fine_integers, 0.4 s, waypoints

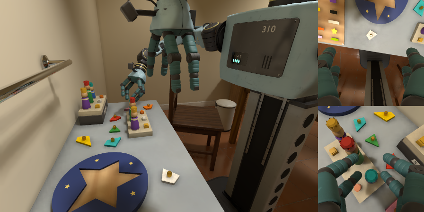R 430 -338 120, 49 46 -74, 69 -73 0, 38, tips 19 -27 131, 19 27 131, -19 25 133, -19 -25 133. L 432 58 296, 0 0 -100, 0 -100 0, 112, tips 19 66 131, 19 -66 131, -19 -66 131, -19 66 131. Base. Camera 580 350 368, -37 -84 -39, -92 39 2
42967,-33783,12022,-25178,-9977,-9667,3796,1856,-2696,13119,1857,2720,13097,-1857,2533,13295,-1857,-2488,13281,43238,5770,29637,-31400,-8,25,11170,1855,6610,13105,1857,-6606,13105,-1857,-6606,13105,-1857,6613,13102,0,0,0

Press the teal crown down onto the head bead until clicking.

43041,-33767,12730,-25290,-9868,-9667,3562,1856,-2593,13118,1857,2621,13096,-1857,2631,13086,-1857,-2699,13161,43222,5779,29648,-31412,-6,3,11170,1855,6610,13105,1857,-6606,13105,-1857,-6606,13105,-1857,6613,13102,-12,16,1
